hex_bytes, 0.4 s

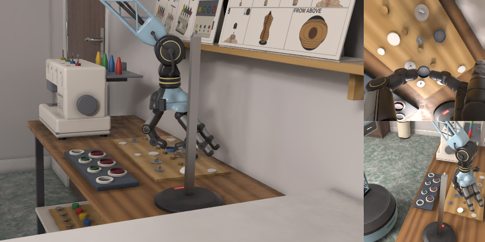R -15 362 1337, 5 100 4, 94 -4 -34, 23, tips 0 -26 158, 30 120 161, 0 20 160, -30 120 161. Camera 418, 1 21 98, 100 -4 0

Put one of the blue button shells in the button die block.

3D36797667F47D3AD8F24800800800800800800800800800800800800
